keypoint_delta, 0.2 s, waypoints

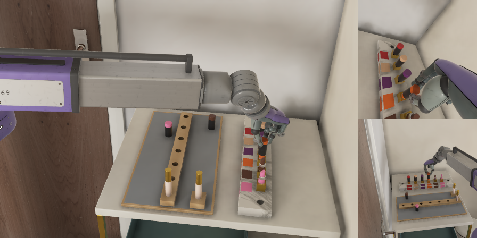R 224 694 951, 0 100 0, 80 0 61, 13, tips 14 33 122, 23 61 122, 7 61 122, -8 28 64, -17 31 56. Base. Camera 1619, 0 55 83, 100 0 0

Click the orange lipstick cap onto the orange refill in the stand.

R499510500511501507491501491t503527488i498485495m498485493r500500499l501500501 B500500500
